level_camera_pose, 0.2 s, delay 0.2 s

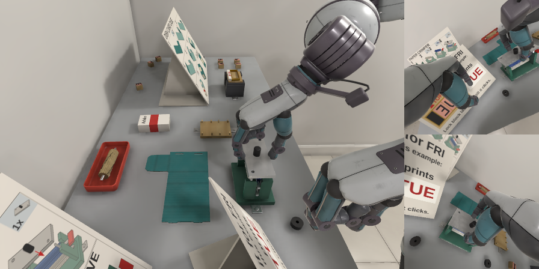R 121 367 390, 2 100 1, -100 2 -1, 32, tips 22 22 153, 22 92 155, 9 56 78. L 199 319 191, 0 100 0, 100 0 0, 19, tips 21 -31 153, 22 -86 155, 9 -54 92. Camera 482, 0 63 78, 100 1 0
R530592347502600501400502499032t500500500i500500500m500500500 L550580298500600500600500500019t500500500i500500500m500500500

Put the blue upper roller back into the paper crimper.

R530593347502600501400502499017t501521496i503480496
